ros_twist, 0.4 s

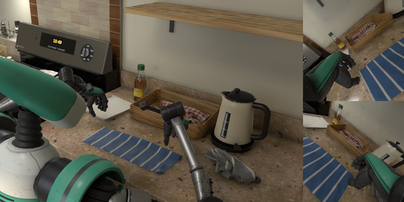R 548 -146 1019, 10 16 -98, 97 20 13, 40, tips 15 20 124, 21 74 126, 4 74 125, -12 75 122, -28 77 109. L 553 198 1021, 13 -8 -99, -99 11 -14, 39, tips 15 -20 124, 21 -74 125, 4 -74 125, -13 -74 122, -27 -77 109. Base. Camera -365 -621 1638, 78 47 -42, 54 -84 4

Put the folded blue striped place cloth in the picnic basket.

right_twist: {linear: {x: 0.000, y: 0.000, z: 0.000}, angular: {x: 0.00, y: 0.00, z: 0.00}}
right_gripper: {position: 0.040}
right_thumb: {thumb_x: 0.000, thumb_y: 0.000, thumb_z: 0.000}
right_index: {index_x: 0.000, index_y: 0.000, index_z: 0.000}
right_middle: {middle_x: 0.000, middle_y: 0.000, middle_z: 0.000}
right_ring: {ring_x: 0.000, ring_y: 0.000, ring_z: 0.000}
right_little: {little_x: 0.000, little_y: 0.000, little_z: 0.000}
left_twist: {linear: {x: 0.000, y: -0.001, z: -0.001}, angular: {x: 0.00, y: 0.00, z: 0.00}}
left_gripper: {position: 0.039}
left_thumb: {thumb_x: 0.000, thumb_y: 0.000, thumb_z: 0.000}
left_index: {index_x: 0.000, index_y: 0.000, index_z: 0.000}
left_middle: {middle_x: 0.000, middle_y: 0.000, middle_z: 0.000}
left_ring: {ring_x: 0.000, ring_y: 0.000, ring_z: 0.000}
left_little: {little_x: 0.000, little_y: 0.000, little_z: 0.000}
cmd_vel: {linear: {x: 0.140, y: 0.021}, angular: {z: 0.000}}
